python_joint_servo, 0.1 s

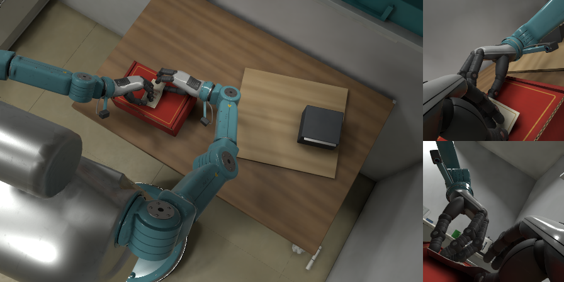R joints 44 13 -50 37 -39 74 72, 468 -14 107, -8 81 -58, 14 59 80, 18, tips 18 29 125, 22 61 125, 4 62 125. L joints 60 38 -98 110 10 -36 84, 401 13 95, 0 -38 -93, -86 47 -19, 8, tips 15 -36 124, 21 -58 126, 4 -60 125. Torso joints 409. Base. Camera 34 -368 1328, 25 11 -96, 38 -92 0
right.servo_j([0.760, 0.229, -0.880, 0.648, -0.676, 1.287, 1.265])
right.gripper.move(0.018)
right.move_thumb(0.018, 0.029, 0.125)
right.move_index(0.022, 0.061, 0.125)
right.move_middle(0.004, 0.062, 0.125)
left.servo_j([1.043, 0.658, -1.717, 1.927, 0.169, -0.622, 1.461])
left.gripper.move(0.008)
left.move_thumb(0.015, -0.036, 0.124)
left.move_index(0.021, -0.058, 0.126)
left.move_middle(0.004, -0.060, 0.125)
torso.move(0.409)
base.move(0.000, 0.000, 0.000)

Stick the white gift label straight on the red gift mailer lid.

right.servo_j([0.769, 0.226, -0.879, 0.631, -0.675, 1.294, 1.263])
right.gripper.move(0.014)
right.move_thumb(0.012, 0.033, 0.124)
left.servo_j([1.038, 0.655, -1.722, 1.914, 0.172, -0.616, 1.460])
left.gripper.move(0.013)
left.move_thumb(0.013, -0.032, 0.125)
left.move_middle(0.004, -0.062, 0.127)
